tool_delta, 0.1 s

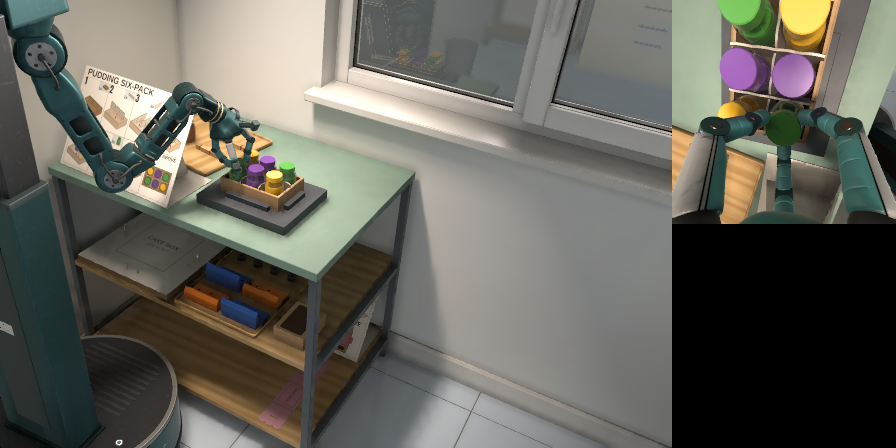R -213 876 1567, 25 97 7, -75 24 -62, 38, tips 0 -28 152, 23 13 152, -24 14 152. Base. Camera 1795, 4 56 83, 100 -6 0

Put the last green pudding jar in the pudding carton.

R500500500500500500502t500499500i501501500m499501500 B500500500
